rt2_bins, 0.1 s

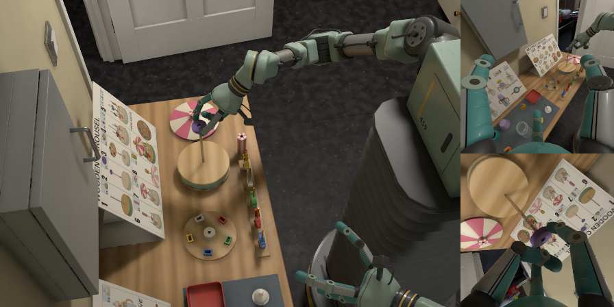R 592 -303 230, 64 11 -76, 75 11 65, 42, tips 0 28 102, 26 11 151, -28 13 151. L 424 250 451, 67 -70 -25, -61 -71 34, 142, tips 0 82 147, 71 -41 147, -71 -41 147. Base. Camera 649 609 1406, -8 -56 -82, -99 17 -2

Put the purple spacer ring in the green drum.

0 128 128 122 128 128 128 206 128 128 128 128 128 128 128 128 128 128 128 128 128 128 128 0 128 128 128 128 128 128 128 128 128 128 128 128
